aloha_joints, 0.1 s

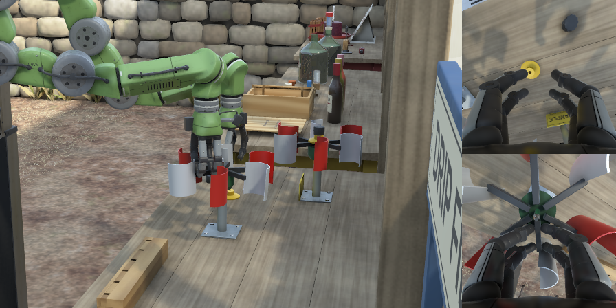R joints -21 -4 71 31 139 122 -140, 513 -26 168, -1 1 -100, 49 -87 -2, 8, tips 18 -14 146, 18 10 146, -18 13 147, -18 -13 147. L joints 13 18 -1 91 128 138 7, 510 294 111, 0 0 -100, 30 95 0, 37, tips 19 27 147, 18 -26 147, -18 -26 147, -18 26 146. Torso joints 827. Base. Camera 929 -1780 718, -19 94 -27, 98 20 1
[0.219, 0.317, -0.018, 1.584, 2.228, 2.403, 0.129, 0.29, 0.019, 0.027, 0.147, 0.018, -0.026, 0.147, -0.018, -0.026, 0.147, -0.018, 0.026, 0.146, -0.367, -0.064, 1.238, 0.536, 2.427, 2.125, -2.444, 0.07, 0.018, -0.014, 0.146, 0.018, 0.010, 0.146, -0.018, 0.013, 0.147, -0.018, -0.013, 0.147, 0.827, 0.000, 0.000, 0.000]

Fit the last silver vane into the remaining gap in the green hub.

[0.208, 0.326, -0.031, 1.566, 2.258, 2.361, 0.170, 0.29, 0.019, 0.027, 0.147, 0.018, -0.026, 0.147, -0.018, -0.027, 0.146, -0.018, 0.026, 0.146, -0.368, -0.067, 1.269, 0.528, 2.407, 2.160, -2.464, 0.17, 0.018, -0.019, 0.146, 0.018, 0.021, 0.147, -0.018, 0.019, 0.147, -0.018, -0.019, 0.147, 0.827, 0.000, 0.000, 0.000]
